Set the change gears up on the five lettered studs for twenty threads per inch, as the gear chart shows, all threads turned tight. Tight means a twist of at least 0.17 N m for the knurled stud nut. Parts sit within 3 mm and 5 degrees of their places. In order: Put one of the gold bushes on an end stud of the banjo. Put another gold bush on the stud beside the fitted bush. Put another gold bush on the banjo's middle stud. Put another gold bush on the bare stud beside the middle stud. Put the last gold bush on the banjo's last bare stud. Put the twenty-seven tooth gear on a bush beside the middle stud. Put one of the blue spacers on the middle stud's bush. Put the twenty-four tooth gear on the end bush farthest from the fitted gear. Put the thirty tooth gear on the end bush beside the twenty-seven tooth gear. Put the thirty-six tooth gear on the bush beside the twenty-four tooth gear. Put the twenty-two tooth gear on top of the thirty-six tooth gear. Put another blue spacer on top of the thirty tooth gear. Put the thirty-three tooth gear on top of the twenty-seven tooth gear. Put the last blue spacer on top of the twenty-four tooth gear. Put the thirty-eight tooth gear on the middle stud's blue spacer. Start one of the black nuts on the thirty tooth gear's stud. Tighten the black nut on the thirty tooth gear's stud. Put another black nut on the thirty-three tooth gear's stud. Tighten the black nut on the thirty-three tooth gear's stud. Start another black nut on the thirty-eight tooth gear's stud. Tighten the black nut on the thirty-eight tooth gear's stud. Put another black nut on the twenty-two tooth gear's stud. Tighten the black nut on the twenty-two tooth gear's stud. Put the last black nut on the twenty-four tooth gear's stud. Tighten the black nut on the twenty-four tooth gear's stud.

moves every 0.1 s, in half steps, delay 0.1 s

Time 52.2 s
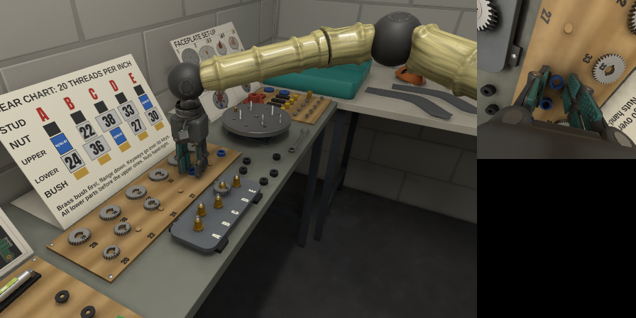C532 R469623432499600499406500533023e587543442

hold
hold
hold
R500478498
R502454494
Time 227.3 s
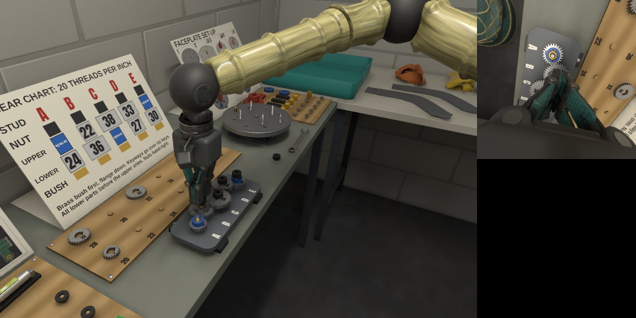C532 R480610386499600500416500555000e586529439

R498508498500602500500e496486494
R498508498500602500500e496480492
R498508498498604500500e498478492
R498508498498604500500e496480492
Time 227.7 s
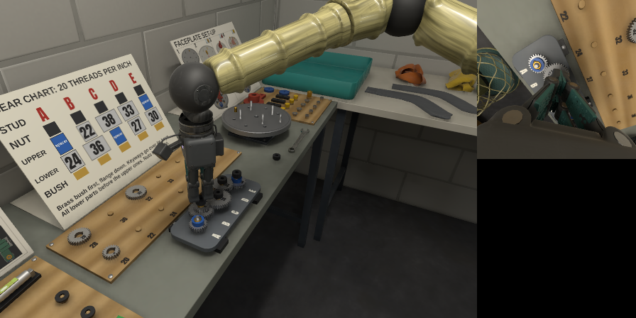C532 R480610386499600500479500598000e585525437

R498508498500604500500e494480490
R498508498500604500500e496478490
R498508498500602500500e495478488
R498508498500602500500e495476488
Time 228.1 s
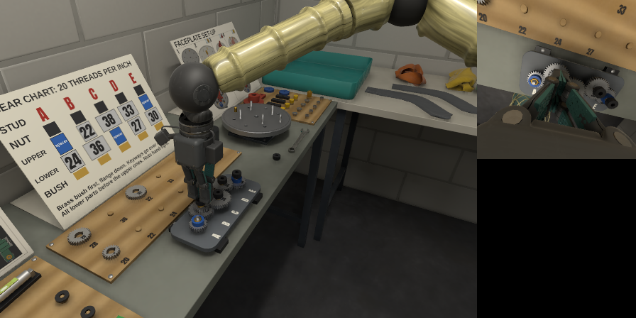C532 R480610386500600499563501578000e585518434

R498508498500604500500e495474486
R498508498500604500500e495474486
R498508500500604500500e493474484
R498508500500602500500e493470482
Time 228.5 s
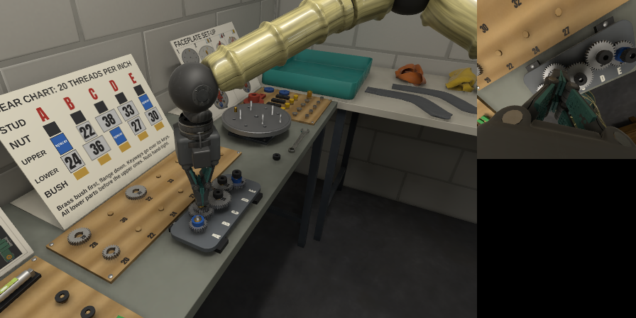C532 R480610386500600499598500520000e584513432

R498508498500602500500e493468480
R498508498500604500500e491468478
R500504498500580500500e495474482
R500496498500538500500
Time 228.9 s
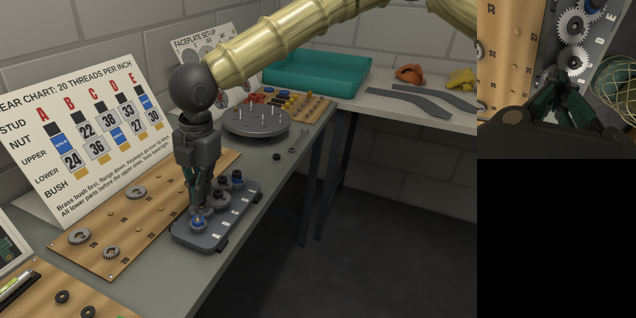C532 R480610386500600499579500439000e582505427

R500494498500486500500
R500494500500434500500e505522516
R500496500500404500500e507536524
R500500500500398500500e505536522
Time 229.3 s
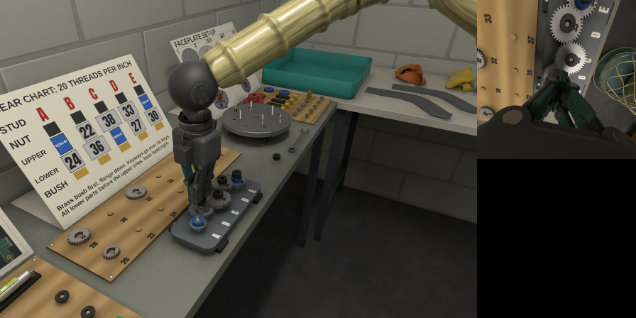C532 R480609386500600499587500451000e583506428

R498500500500398500500e505534520
R500502500500398500500
R500502500500400500500e503530514
R500500500500400500500e505532516
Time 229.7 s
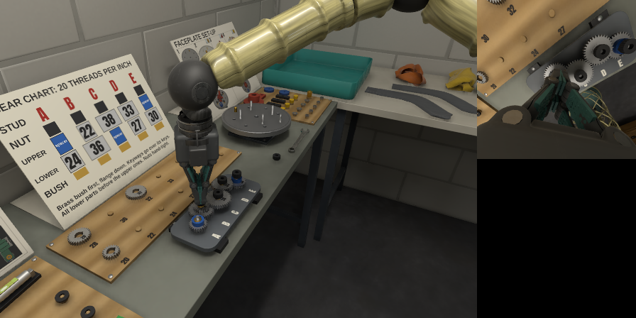C532 R480609386500600499596501527000e584513432

R500500500500400500500e503528514
R500500498500400500500e501528512
R500500498500398500500
R500500500500398500500e500524508
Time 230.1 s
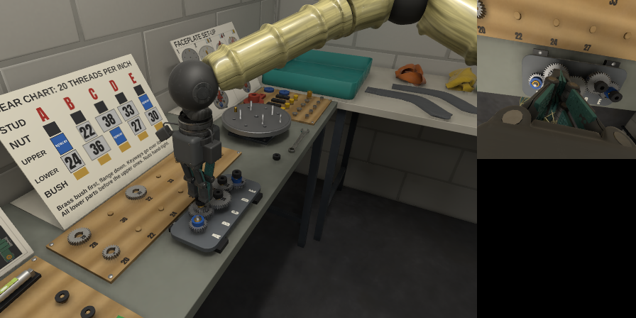C532 R480609386500600499541501591000e585521436

R500500500500398500500e502528510
R500502500500400500500e502524508
R500500500500400500500e502522508
R500498498500398500500
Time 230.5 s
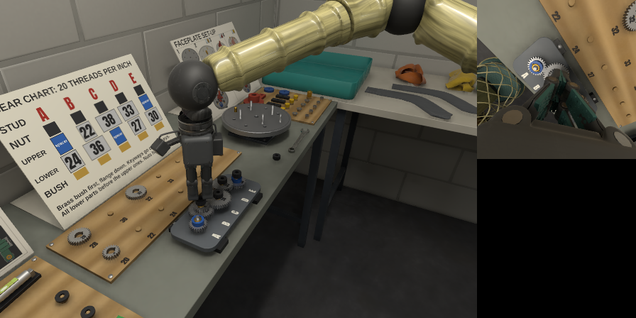C532 R480609386500600499465501594000e586526438

R500500498500398500500e502518506
R500502498500400500500e504524508
R500502500500400500500e502520506
R500498500500398500500e502518506
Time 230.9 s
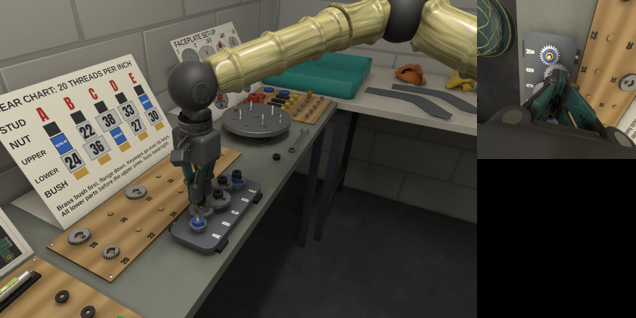C532 R480609386500600499414500551000e586530439

R500500498500398500500
R500500498500400502500e500518504
R500500500500400502500
R500504500500422500500e502516504
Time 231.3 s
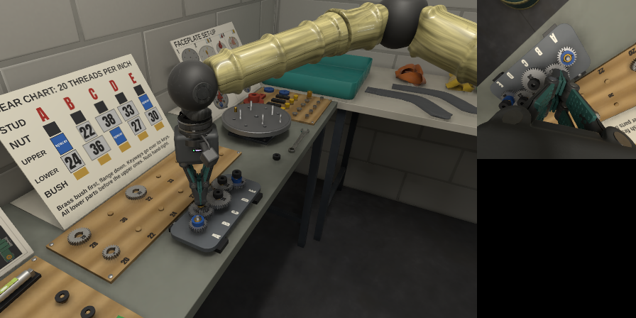C532 R480609386500600499403499475000e586533440

R500510500500464500500
R500514500500514500500
R500508500500564500500e498494498
R500508500500594500500e500490498
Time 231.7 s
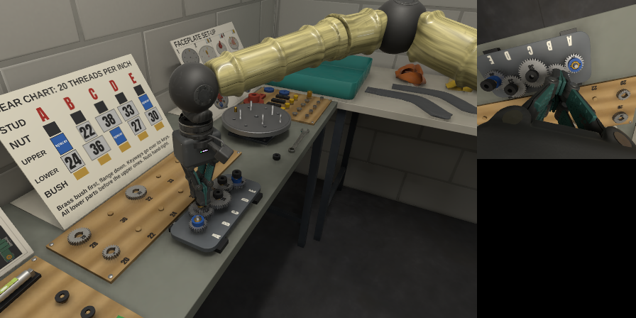C532 R480610386499600499414499448000e586535440

R500508500500602500500e498488496
R500508500500604498500e498488496
R500508500500604498500e498488496
R500508500500604500500e498486496
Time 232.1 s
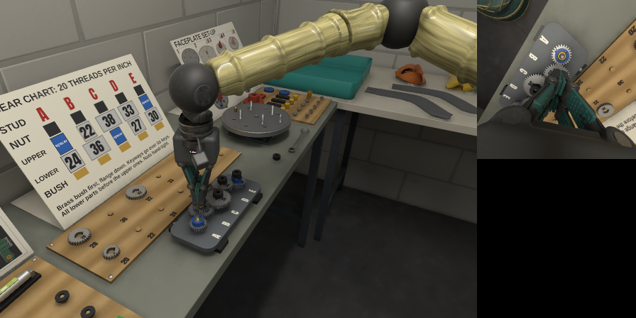C532 R480610386499600499402500519000e586532439

R500508500500604500500e496484494
R500508500500604500500e498482494
R500508498500604500500e498482494
R500508498500602500500e494482492
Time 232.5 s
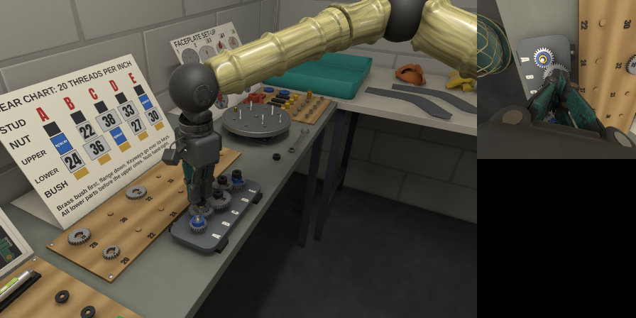C532 R480610386499600499453500588000e586527438

R500508498500602498500e494482492
R500508498500604500500e496482492
R500508498500604500500e498480492
R498508498500604500500e494480490
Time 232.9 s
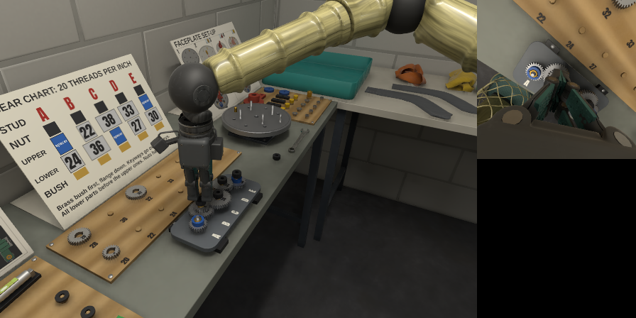C532 R480610386499600500518500598000e585523437

R498508498500604500500e494480490
R498508498500604500500e495476488
R498508498500604500500e495474486
R498508498500602500500e495474486
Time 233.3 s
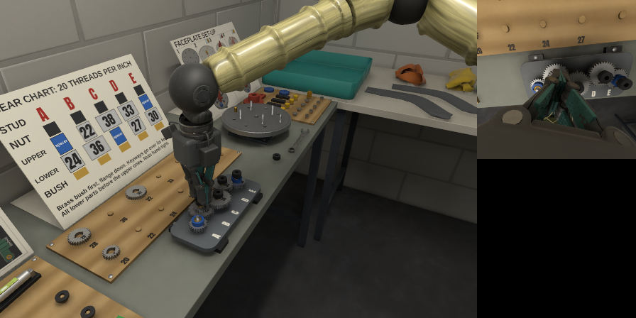C532 R480610386500600500587500549000e584517434

R498508498500604500500e495474486
R498508498500604500500e493472484
R498508498500604500500e493470482
R498508498500606500500e493468480
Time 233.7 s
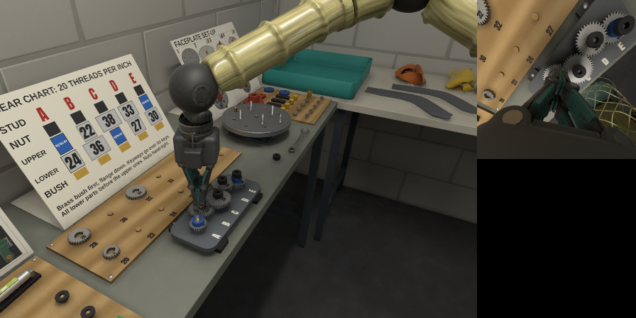C532 R480610386500600499599500483000e584512431

R498508498500584500500e493476484
R498508498500542500500
hold
hold
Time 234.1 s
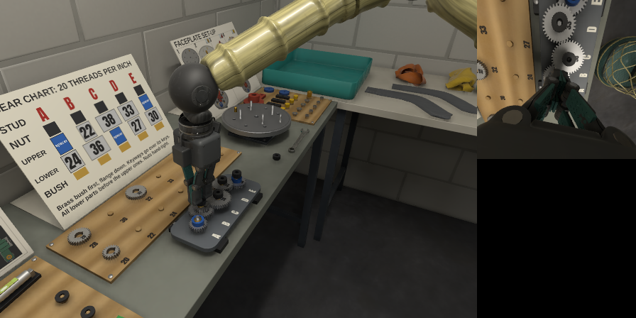C532 R480610386500600499573500432000e583507428

R498500498
R498494498500494500500
R500492500500456500500e506512510
R502494500500414500500e507528518
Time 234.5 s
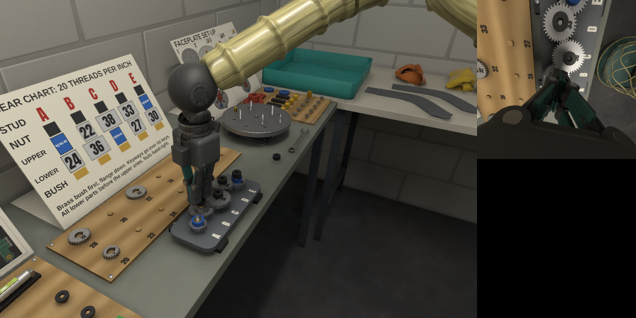C532 R480610386500600499578500437000e583506428

R500500502500400500500e505534520
R498502500500398500500e505532518
R500500498500398500500e503530516
R502500498500400500500e503530514
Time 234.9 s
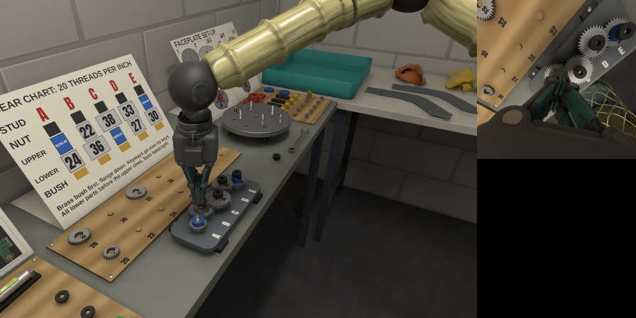C532 R480609386500600499598500518000e584515433

R500500500500400500500e505528514
R500502500500398500500e503528512
R500500500500398500500e502524510
R500500498500400500500e502526510
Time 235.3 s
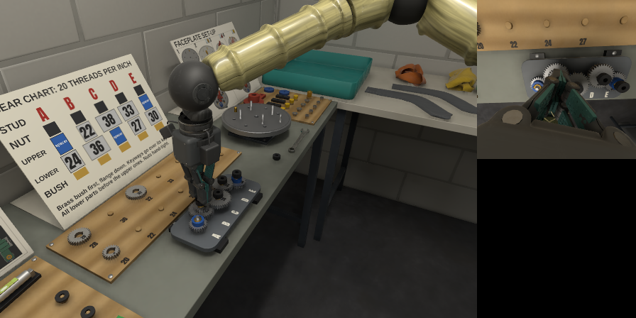C532 R480609386500600499565501576000e585519435

R500500500500400500500e502526510
R500500500500400500500e500524508
R500500500500398500500e502522508
R500500498500398500500e502524508
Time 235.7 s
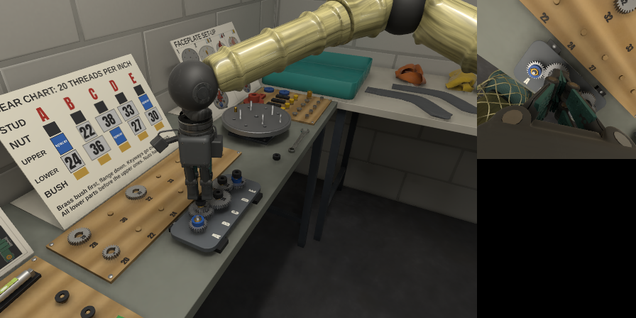C532 R480609386500600499493501600000e585525437

R500500500500400500500
R500502500500398500500e502518506
R500500498500400500500e500522506
R500500498500400500500
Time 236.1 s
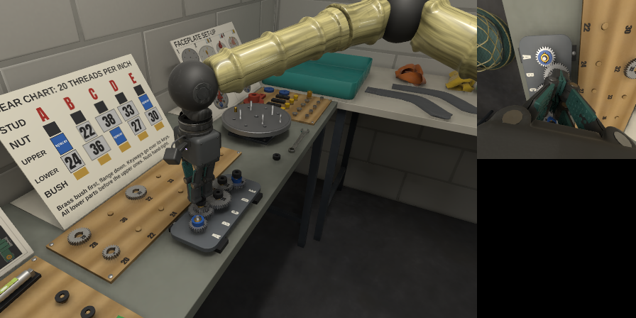C532 R480609386500600499425500566000e586529439

R500500500500400500500e500516504
R500500500500398502500e502522506
R500500500500398502500e504518506
R500500500500400500500e502514504
